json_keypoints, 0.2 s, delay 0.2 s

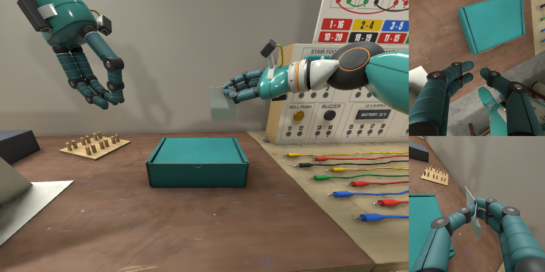R 619 -67 1042, 63 74 -21, 72 -47 50, 0, tips 0 -7 144, 12 4 146, -12 4 146. L 474 166 1046, 5 -33 -94, -36 -89 29, 10, tips 0 14 145, 12 -13 147, -12 -13 147. Base. Head 0 22. Camera 201 0 1080, 93 0 -37, 0 -100 0
{"right": {"points": [543.4, -156.0, 1067.8, 612.2, -62.1, 1037.2, 626.7, -71.6, 1047.2], "thumb": [0.0, -6.6, 144.2], "index": [11.5, 3.9, 145.6], "middle": [-11.5, 3.9, 146.2]}, "left": {"points": [467.4, 205.8, 1158.8, 468.2, 152.6, 1050.2, 479.1, 179.6, 1041.3], "thumb": [0.0, 14.2, 145.1], "index": [11.5, -13.3, 146.7], "middle": [-11.5, -13.5, 146.8]}, "base": [0.0, 0.0, 0.000], "head": [0.001, 0.383]}

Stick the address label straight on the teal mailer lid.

{"right": {"points": [504.3, -131.8, 1043.8, 568.4, -32.5, 1020.9, 583.1, -41.6, 1031.1], "thumb": [0.0, 16.5, 130.2], "index": [11.5, -15.5, 134.5], "middle": [-11.5, -17.6, 134.3]}, "left": {"points": [557.0, 154.0, 1125.6, 545.9, 101.4, 1017.2, 556.1, 128.7, 1007.3], "thumb": [0.0, 14.1, 145.2], "index": [11.5, -13.6, 146.8], "middle": [-11.5, -13.6, 146.2]}}
